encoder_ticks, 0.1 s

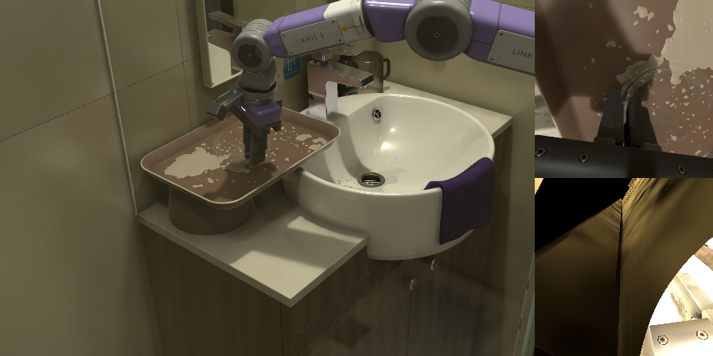R joints -33 19 9 89 -18 86 45, 363 6 416, 0 0 -100, 0 -100 0, 94. L joints 67 50 -1 41 -2 64 -130, 275 754 121, 12 7 -99, 87 47 14, 9. Torso joints 246. Camera -838 762 761, 85 -2 -53, -6 -100 -5
1674,2268,2150,3061,1845,3024,2561,94,2813,2619,2042,2511,2023,2780,569,9,246

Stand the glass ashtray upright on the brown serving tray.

1674,2269,2150,3060,1845,3025,2561,94,2813,2621,2042,2509,2023,2780,569,32,246
